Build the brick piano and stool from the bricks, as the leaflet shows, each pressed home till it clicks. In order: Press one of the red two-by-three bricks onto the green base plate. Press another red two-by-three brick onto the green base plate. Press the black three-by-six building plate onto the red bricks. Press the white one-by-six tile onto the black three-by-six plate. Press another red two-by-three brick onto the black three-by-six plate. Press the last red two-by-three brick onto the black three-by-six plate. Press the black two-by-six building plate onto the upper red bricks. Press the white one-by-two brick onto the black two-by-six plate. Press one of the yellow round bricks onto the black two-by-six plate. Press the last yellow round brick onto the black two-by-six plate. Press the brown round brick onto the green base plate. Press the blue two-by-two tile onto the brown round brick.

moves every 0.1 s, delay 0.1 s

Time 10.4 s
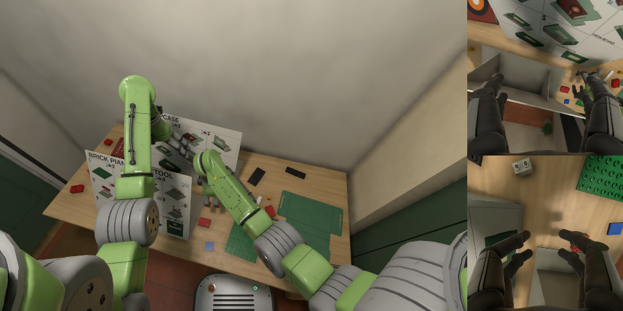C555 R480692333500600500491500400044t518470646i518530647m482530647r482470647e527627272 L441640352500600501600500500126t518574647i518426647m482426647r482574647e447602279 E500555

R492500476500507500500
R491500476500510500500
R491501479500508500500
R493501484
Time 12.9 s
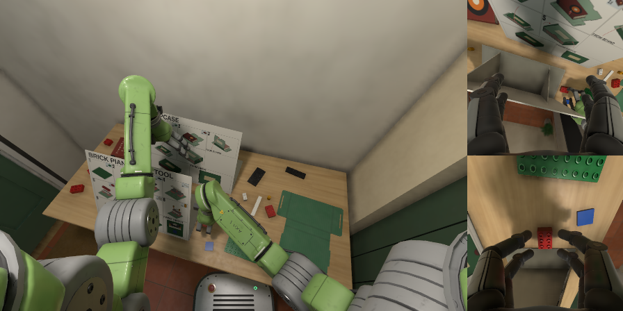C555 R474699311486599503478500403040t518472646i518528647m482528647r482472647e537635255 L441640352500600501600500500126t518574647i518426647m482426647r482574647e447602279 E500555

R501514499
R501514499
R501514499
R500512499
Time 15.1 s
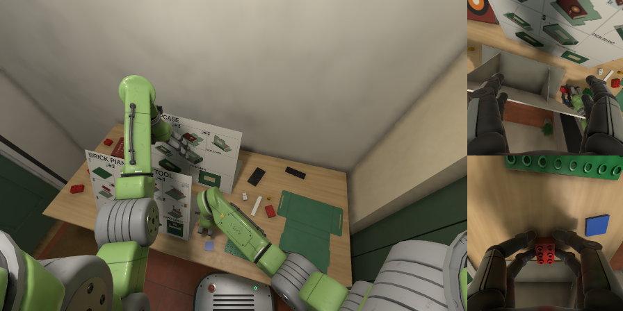C555 R474708311486599503478500403025t518479646i518520646m482524647r482476647e537636255 L441640353500600501600500500126t518574647i518426647m482426647r482574647e447602279 E500555

Rt500497501i500505501m500499500r500501500
Rt500497501i500504501
hold
hold
R512502496t500493501i500507501m500504500r500496500
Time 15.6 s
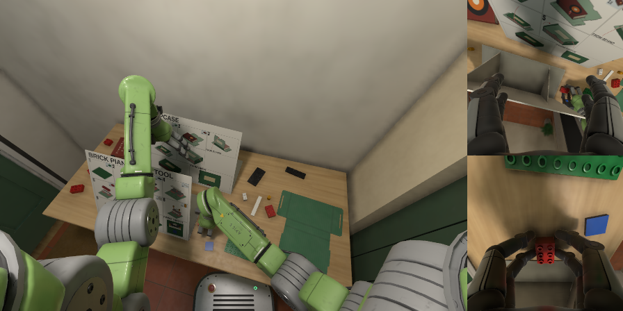C555 R474708311486599503478500403030t518477647i518524646m482523647r482477647e537636255 L441640353500600501600500500126t518574647i518426647m482426647r482574647e447602279 E500555

R522502492501501500500t500490501i500510501m500506500r500494500
R519502492t500491500i500509501
R508501496t500494499i500507500
R502497499t500499499
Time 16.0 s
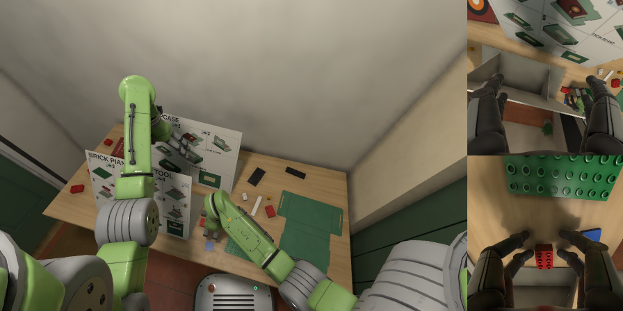C555 R480708309486599504477500403047t518468647i518530647m482528647r482472647e541637251 L440640353500600501600500500126t518574647i518426647m482426647r482574647e447602280 E500555

R500491500t500503500
R500483500t500504500i500498500
R500478500i500496500
R500475499t500502500i500495500
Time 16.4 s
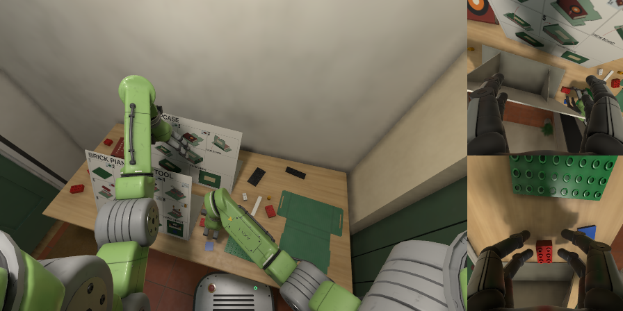C555 R480703308486599504477501403047t518470647i518533647m482529647r482471647e542636250 L441640352500600501600500500126t518574647i518426647m482426647r482574647e447602279 E500555

R500476499
R500484500
hold
R500501499
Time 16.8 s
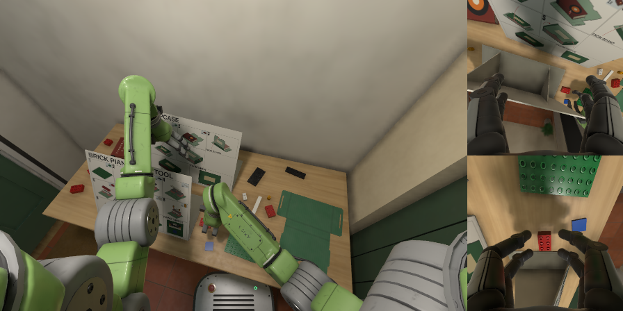C555 R480694309486599504477501403042t518471647i518529647m482529647r482471647e542635250 L441640353500600501600500500126t518574647i518426647m482426647r482574647e447602279 E500555

hold
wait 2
R496496501500499500500m500499500r500501500
R491493503
R489496504500499500500
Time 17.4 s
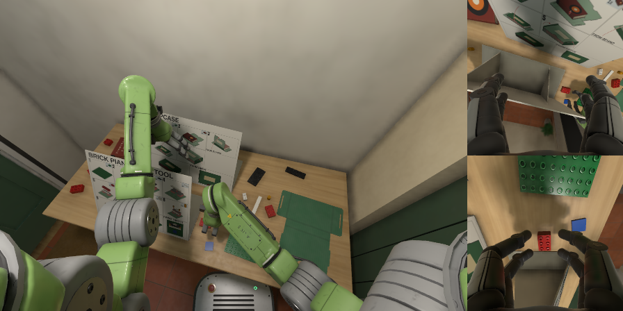C555 R479694309486599504477500403042t518471647i518529647m482529647r482471647e541635251 L441640353500600501600500500126t518574647i518426647m482426647r482574647e447602279 E500555

R490502503
R494504501
hold
hold
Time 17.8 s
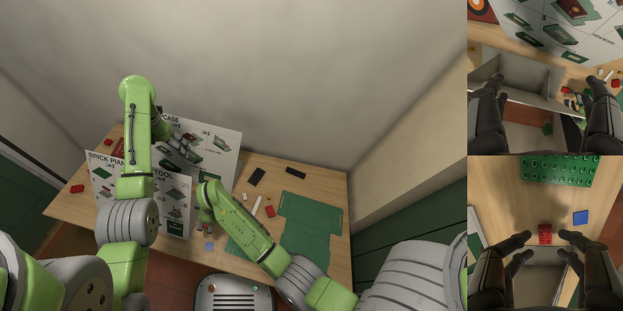C555 R476693310486599504478500402042t518471647i518529647m482528647r482472647e539634253 L441640352500600501600500500126t518574647i518426647m482426647r482574647e447602279 E500555

hold
hold
R501509499
R501517499499499499500
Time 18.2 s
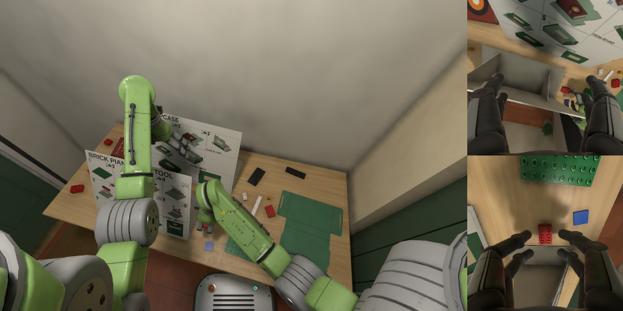C555 R476694310486599504478500402042t518471647i518529647m482528647r482472647e539634253 L441640352500600501600500500126t518574647i518426647m482426647r482574647e447602279 E500555

R501521499
R500518500500500500500
R500516499
R500514499
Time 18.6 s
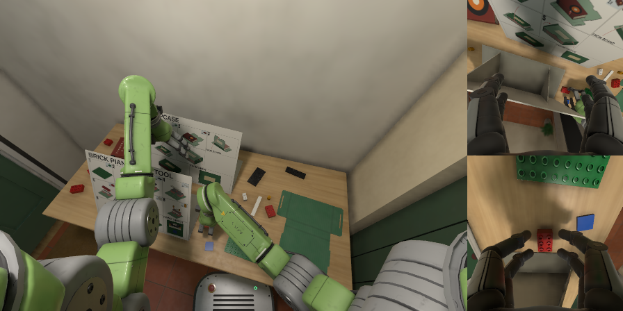C555 R476701310487599502479500402042t518471647i518529647m482528647r482472647e538635254 L441640352500600501600500500126t518574647i518426647m482426647r482574647e447602279 E500555

R500513499
R500514500
R501512500
R501509499
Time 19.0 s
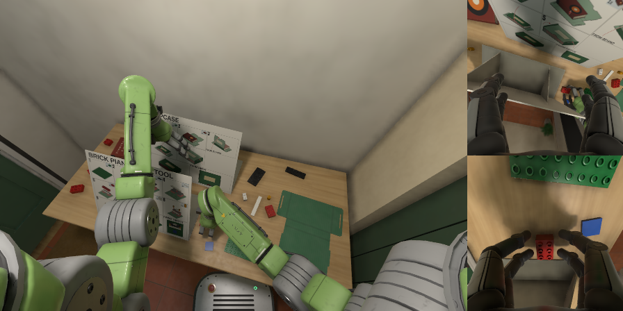C555 R476706310487599503479500402042t518471647i518529647m482528647r482472647e538636254 L441640352500600501600500500126t518574647i518426647m482426647r482574647e447602279 E500555

R500505499
hold
hold
Rt500501500
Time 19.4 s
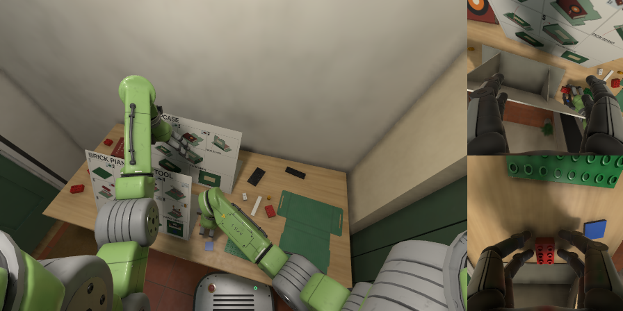C555 R476708310487599503479500402042t518471647i518529646m482528647r482472647e538637255 L441640353500600501600500500126t518574647i518426647m482426647r482574647e447602280 E500555

Rt500503500i500497500m500496500r500504500
Rt500505500i500495500m500494500r500506500
Rt500505500
Rt500504500i500495500
Rt500504499i500496499m500495498r500505498
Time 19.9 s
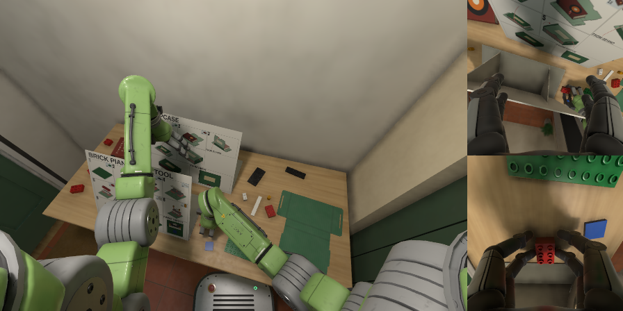C555 R476708310487599503479500402035t518475647i518526646m482523647r482477647e538637255 L441640353500600501600500500126t518574647i518426647m482426647r482574647e447602279 E500555

Rt500507498i500492498m500490497r500510497
Rt500508498i500489497m500487496r500513496
Ri500492498m500489497r500511497
Rt500496502i500504502m500501501r500499501
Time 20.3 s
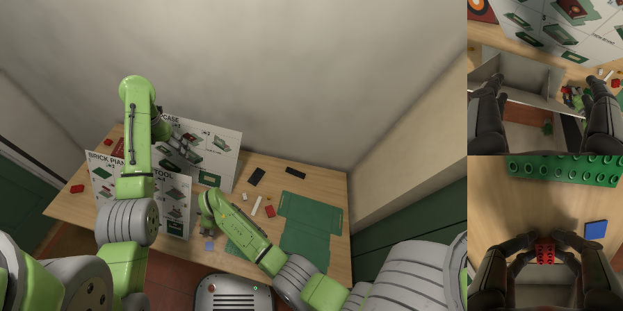C555 R476708310487599503479500402019t518482645i518517644m482521646r482478646e538637254 L441640352500600501600500500126t518574647i518426647m482426647r482574647e447602279 E500555

Rt500494502m500502501
R502501499r500499500
R504502498t500495501m500501500
R504502498t500496501i500503501r500500499
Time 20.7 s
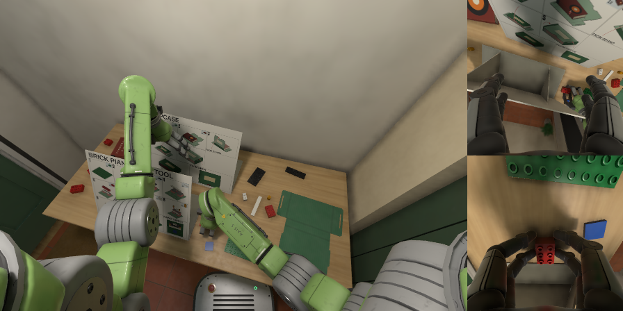C555 R476708310487599503479500402026t518479646i518521646m482523647r482477647e538637254 L441640353500600501600500500126t518574647i518426647m482426647r482574647e447602279 E500555

Rt500496501i500503501
Ri500503501
R500501499i500503501m500499500
Ri500503501
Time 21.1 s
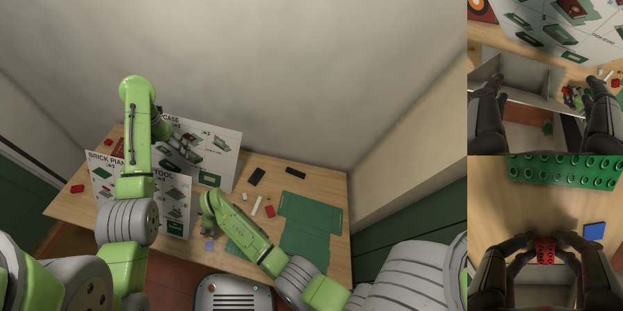C555 R477708310487599503478500402029t518476647i518522646m482524647r482477646e538637254 L441640353500600501600500500126t518574647i518426647m482426647r482574647e447602279 E500555

hold
Rt500499500i500503500
hold
R503501499t500496500i500507500m500503499r500497500
R511502496t500493500i500509500m500506499r500495500
R518502493t500493500i500509500
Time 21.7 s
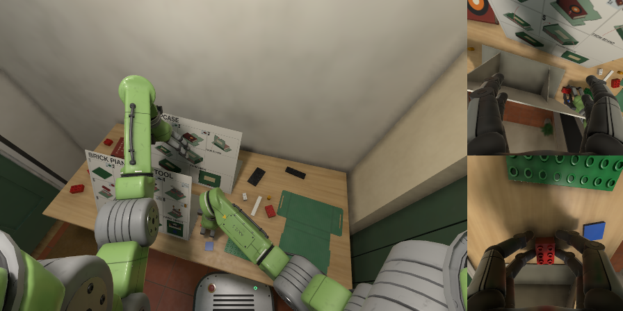C555 R477708310487599503479500402035t518475647i518525647m482524647r482476646e539637254 L441640352500600501600500500126t518574647i518426647m482426647r482574647e447602279 E500555

R514502494t500497499i500506500m500504500
R507500497
R501496499t500501500i500501500m500498500r500501500
R500489500t500505500i500492499m500493499r500507499
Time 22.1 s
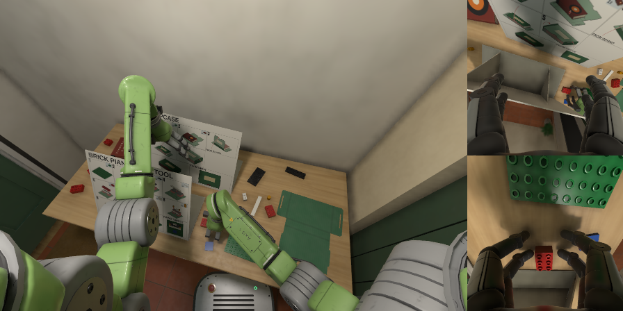C555 R482708308487599503479500402048t518469646i518533646m482529646r482472646e542637251 L440640353500600501600500500126t518574647i518426647m482426647r482574647e447602280 E500555

R499482500t500509498i500486497m500488497r500512497
R500478499t500501500i500499500m500502500r500498500
R500476499i500502501
R500477499m500508502
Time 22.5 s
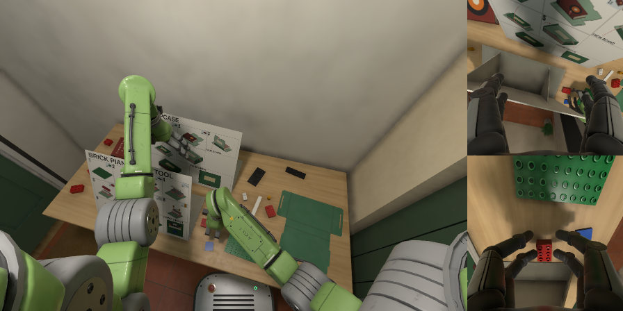C555 R482701308487599503478500402032t518475645i518524645m482521645r482479645e543636250 L441640352500600501600500500126t518574647i518426647m482426647r482574647e447602279 E500555

R500485500
hold
hold
R500500499t500499500i500501500m500501500r500499500 L501499499
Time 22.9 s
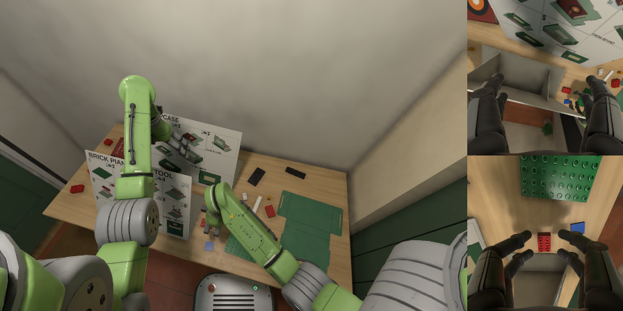C555 R482695308487599503479500402041t518471646i518529646m482529647r482471646e542635250 L441640352500600501600500500126t518574647i518426647m482426647r482574647e447602279 E500555

R500493499t500498500i500502500m500502500r500498500 L502493499
R501484499 L503488499499501500500
R504476496500500499500 L502490499
R510474492499500497500
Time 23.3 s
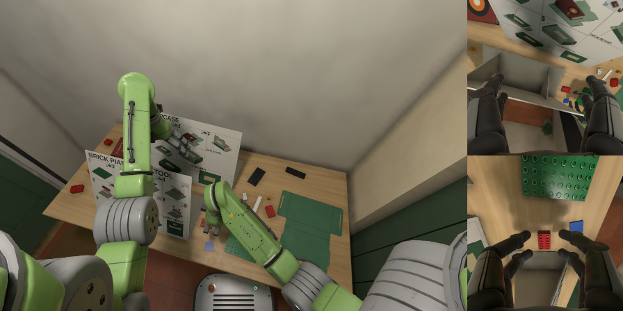C555 R482691308487599503479500402044t518470646i518530646m482530647r482470646e542634250 L441638352500600500600500499126t518574647i518426647m482426647r482574647e447600280 E500555

R518474486499500495500
R525476482498500494500
R528480479498500494500
R528485480499500494500
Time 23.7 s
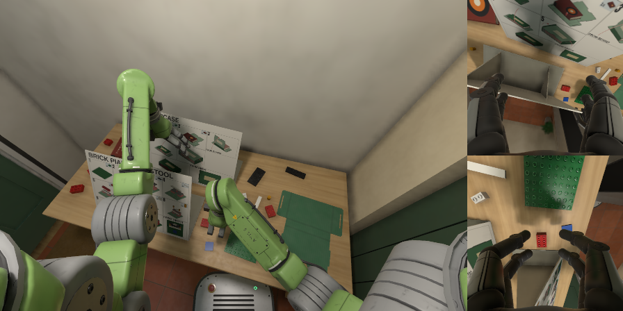C555 R488680303492600502478500402045t518469646i518530646m482530647r482470646e546631247 L441637352500600500600500499126t518574647i518426647m482426647r482574647e447599280 E500555

R526489482499500494500
R521491485499500495500
R513495490
hold
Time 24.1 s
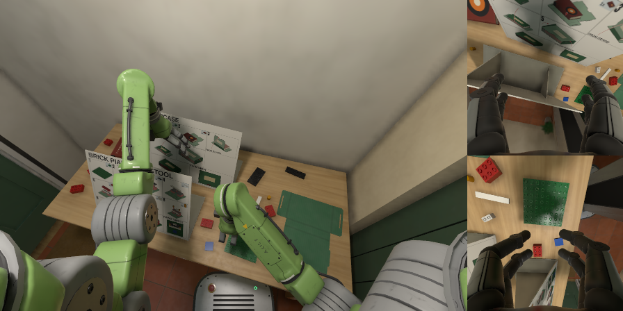C555 R499674296498600501478501402045t518469646i518531646m482530647r482470646e551628241 L441637352500600500600500499126t518574647i518426647m482426647r482574647e447599280 E500555

R501502499499500499500
hold
hold
B499501500
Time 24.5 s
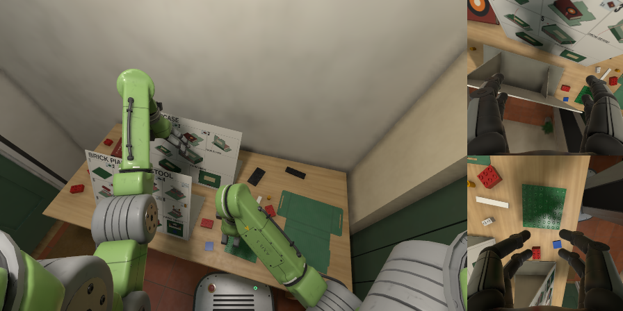C555 R500674295500600500478500402045t518469646i518531646m482530647r482470646e552627240 L441637352500600500600500499126t518574647i518426647m482426647r482574647e447599280 E500555

B496508500
B490519499
B486526498
B487522498
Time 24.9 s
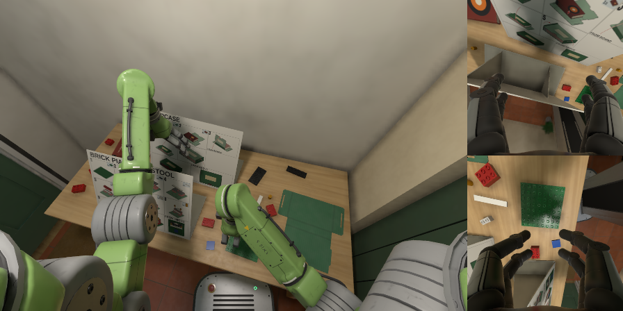C555 R499674295499600500478500402045t518469646i518531646m482530647r482470646e549627239 L441637352500600499600500499126t518574647i518426647m482426647r482574647e445599279 E500555

hold
hold
hold
hold
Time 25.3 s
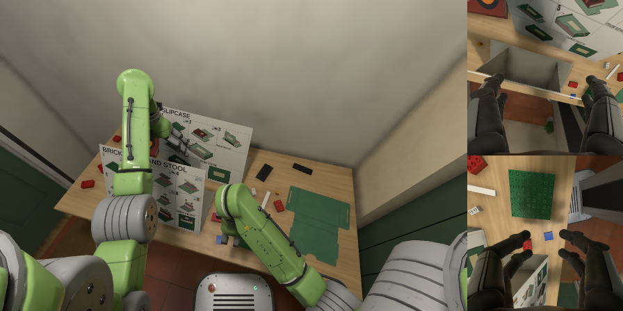C555 R501674296501600500478501402045t518469646i518531646m482530647r482470646e554628242 L442637353501600500600499499126t518574647i518426647m482426647r482574647e450599282 E500555

hold
hold
hold
hold
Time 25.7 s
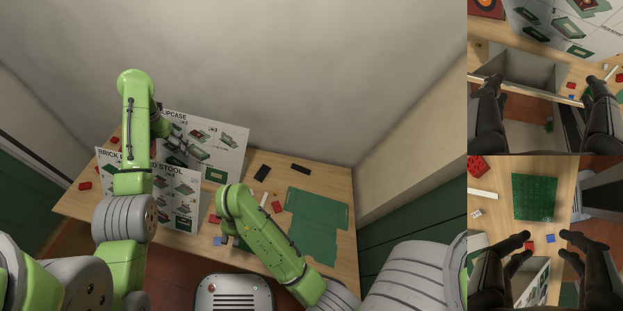C555 R500674295500600500478500402045t518469646i518531646m482530647r482470646e552627240 L441637352500600500600500499126t518574647i518426647m482426647r482574647e447599280 E500555

hold
hold
R491505509
R480509519
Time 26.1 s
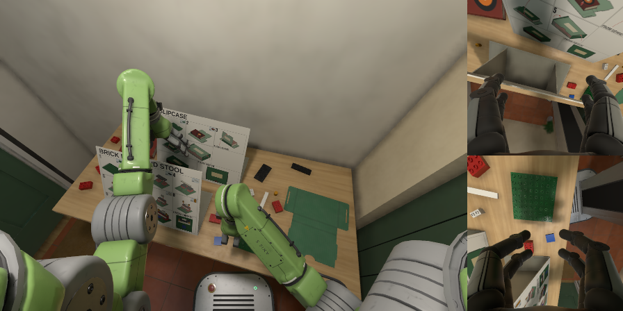C555 R500674295500600500478500402045t518469646i518531646m482530647r482470646e551627240 L441637352500600500600500499126t518574647i518426647m482426647r482574647e447599280 E500555

R472513528
R469516532
R470519532
R474520528
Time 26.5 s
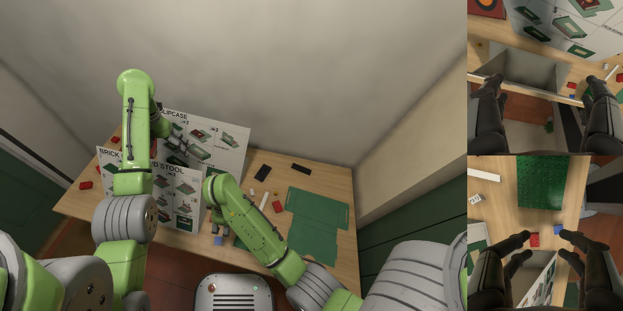C555 R490679306501600500478500402045t518469646i518531646m482530647r482470646e542629251 L441637352500600500600500499126t518574647i518426647m482426647r482574647e447599280 E500555

R481522520
R487523513
R493522506
R498518502
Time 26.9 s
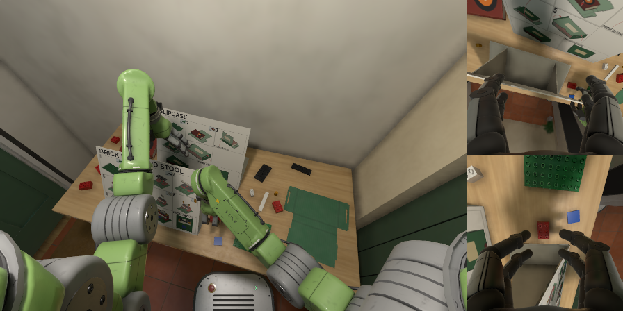C555 R482688315501600499479500402045t518469646i518531646m482530647r482470646e534631259 L441637352500600500600500499126t518574647i518426647m482426647r482574647e447599280 E500555

R500511499
R501505499
hold
hold
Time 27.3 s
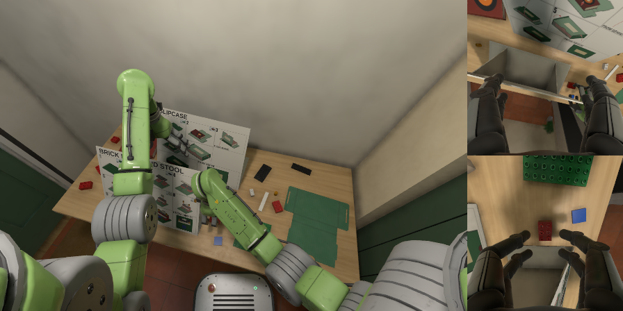C555 R481692316500600500479500402045t518469646i518531646m482530647r482470646e533632259 L441637352500600500600500499126t518574647i518426647m482426647r482574647e447599280 E500555

R500508499
R499516499
R499520498
R500520499
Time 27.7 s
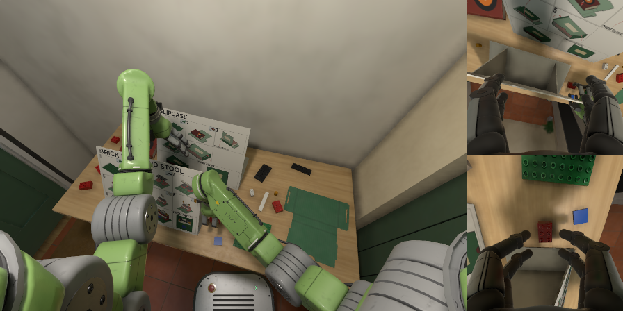C555 R481695315500600500478500402045t518469646i518531646m482530647r482470646e533633260 L441637352500600500600500499126t518574647i518426647m482426647r482574647e447599280 E500555

R501522499
R500522500
R500517499
R500511499
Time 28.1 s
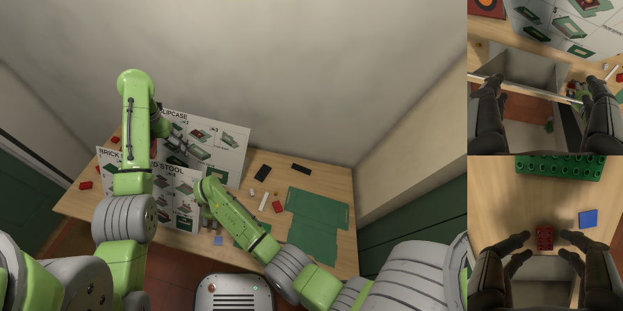C555 R481704316500600500478500402045t518469646i518531646m482530647r482470646e533634260 L441637352500600500600500499126t518574647i518426647m482426647r482574647e447599280 E500555

R500506499
R500504499
R501503499
hold
